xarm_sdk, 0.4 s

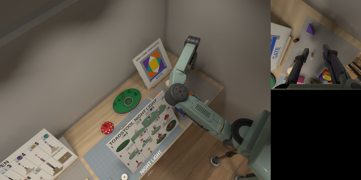R 672 -314 114, -2 1 -100, -92 -40 1, 44. Base. Camera 392 419 1119, 40 -33 -86, -76 -63 -11
arm.set_servo_cartesian([672.5, -313.7, 113.8, 179.3, 0.9, -66.5])
arm.set_gripper_position(313)
base.move(0.0, 0.0, 0.0)

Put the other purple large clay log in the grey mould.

arm.set_servo_cartesian([719.4, -358.0, 86.1, 179.6, 0.1, -47.0])
base.move(0.0, 0.1, 0.0)
